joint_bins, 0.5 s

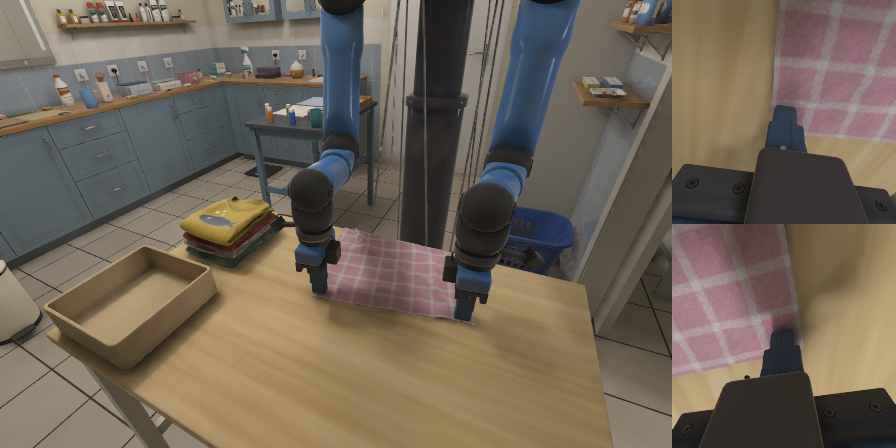R joints -13 11 93 0 -104 -81, 494 -122 814, 0 0 -100, 100 7 0, 0. L joints -8 6 100 0 -106 -78, 466 160 814, 0 0 -100, -100 -7 0, 0. Torso joints 680. Base. Camera 942 127 1284, -77 -35 -53, -39 92 -5

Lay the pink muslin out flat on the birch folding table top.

130 132 122 129 130 141 12 130 145 107 128 132 111 7 128 128 128 128
